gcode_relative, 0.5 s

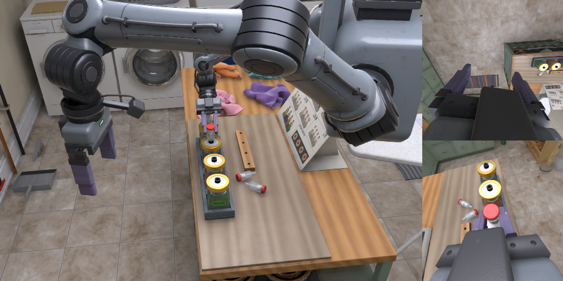R 449 -311 193, -19 78 -60, 97 23 0, 30. L 527 419 606, 0 0 -100, 0 -100 0, 94. Base. Camera 207 991 1121, 15 -79 -59, -99 -16 -3

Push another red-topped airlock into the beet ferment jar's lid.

T1 G91 G1 X-0.5 Y-0.5 Z-6.1 A-0.2 B-0.4 C0.0 S0.0
